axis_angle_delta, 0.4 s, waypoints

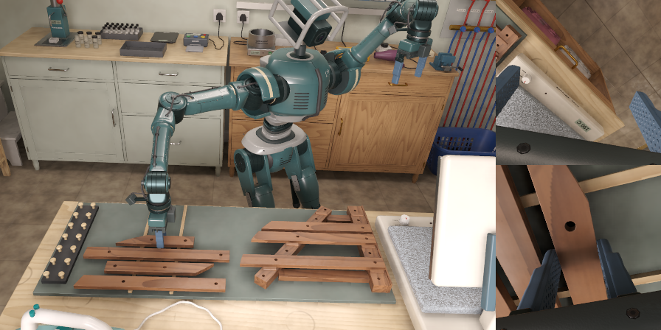R 261 -708 37, 0 0 -100, -82 57 0, 37. L 414 117 451, 1 0 -100, 0 100 0, 110. Base. Camera 1171 -1106 952, -66 51 -55, 59 81 5

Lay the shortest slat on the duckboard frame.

right position: 0.0 0.0 1.5; rotation: 0.95 -0.04 -0.29 0.1; gripper: 2.7
left position: 0.0 0.0 0.0
base: 0.0 0.0 0.0
